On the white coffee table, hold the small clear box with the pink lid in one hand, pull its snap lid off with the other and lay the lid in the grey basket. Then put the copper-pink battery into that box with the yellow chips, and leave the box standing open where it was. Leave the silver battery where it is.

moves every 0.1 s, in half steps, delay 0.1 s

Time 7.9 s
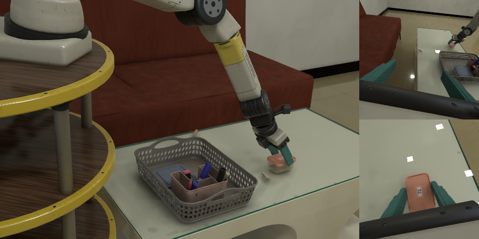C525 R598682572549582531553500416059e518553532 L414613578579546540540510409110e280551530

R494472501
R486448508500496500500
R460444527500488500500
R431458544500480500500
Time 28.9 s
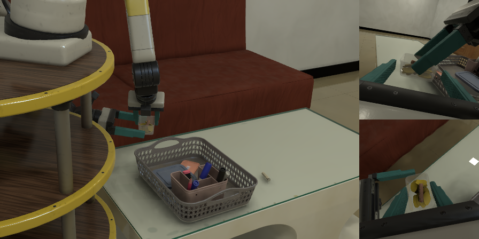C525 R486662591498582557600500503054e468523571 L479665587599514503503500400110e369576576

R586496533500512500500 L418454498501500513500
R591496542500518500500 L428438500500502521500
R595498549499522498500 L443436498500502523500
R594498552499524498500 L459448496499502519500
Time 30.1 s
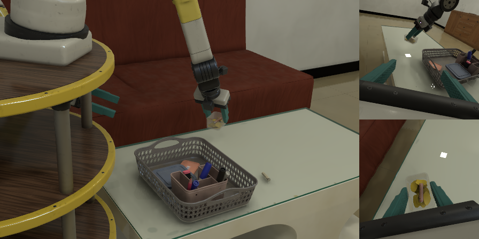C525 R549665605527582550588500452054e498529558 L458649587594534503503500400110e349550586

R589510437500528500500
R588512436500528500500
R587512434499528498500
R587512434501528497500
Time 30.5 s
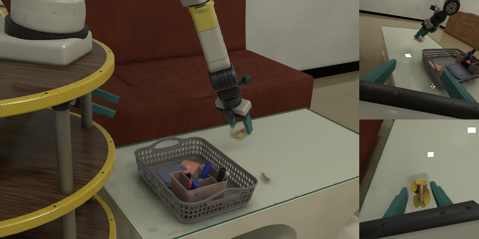C525 R572668590538582542574500433054e507534550 L458649587594534503503500400110e349550586

R587510434502528499500
R588510436500526500500
R577520442500524500500
R564532451499520498500
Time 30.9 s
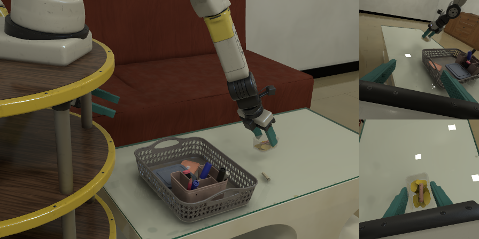C525 R589671578545582535561500421054e516541540 L458649587594534503503500400110e349550586

R543540466499514498500
R523542480
R510536490502504499500
R502526496
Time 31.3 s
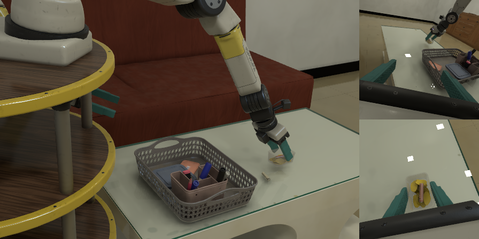C525 R598681572548582531554500416054e518553533 L458649587594534503503500400110e349550586

R500514500
R499506498
hold
hold
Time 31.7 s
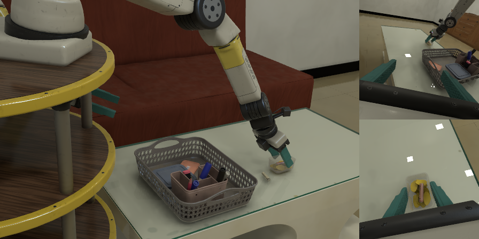C525 R598684572549582531553500415054e518556531 L458649587594534503503500400110e349550586

R497498499500500500522
hold
hold
hold
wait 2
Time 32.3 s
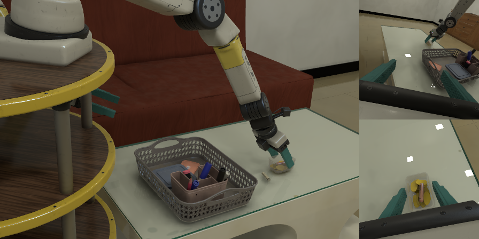C525 R598684572549582531553500415076e518556531 L458649587594534503503500400110e349550586

R495484499
R490462494500498500500
R483442491
R473430485500496500500
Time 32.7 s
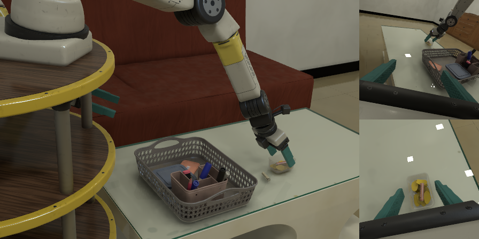C525 R597679571548582531554500416076e518547536 L458649587594534503503500400110e349550586

R464422481500492500534
R458418476498490501500
R461426476498490501500
R469444483500492500500
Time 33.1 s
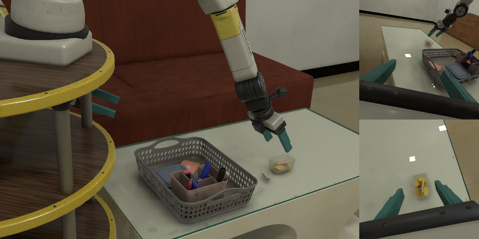C525 R589662567547582534558500419079e516527543 L458649587594534503503500400110e349550586

R481466490
R491484496
hold
hold
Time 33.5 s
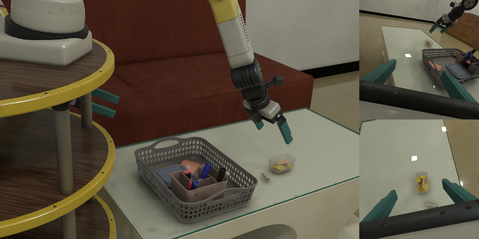C525 R586656565546582535561500420110e515522543 L458649587594534503503500400110e349550586

hold
hold
hold
hold
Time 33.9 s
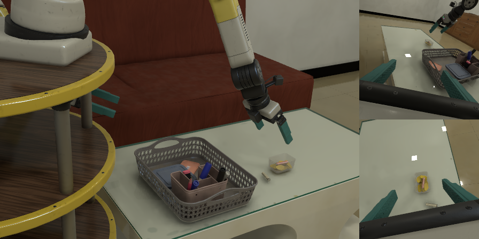C525 R586656565546582535561500420110e515522543 L458649587594534503503500400110e349550586

hold
hold
hold
hold
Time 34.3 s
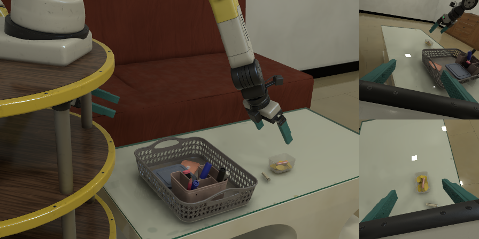C525 R586656565546582535561500420110e515522543 L458649587594534503503500400110e349550586

done
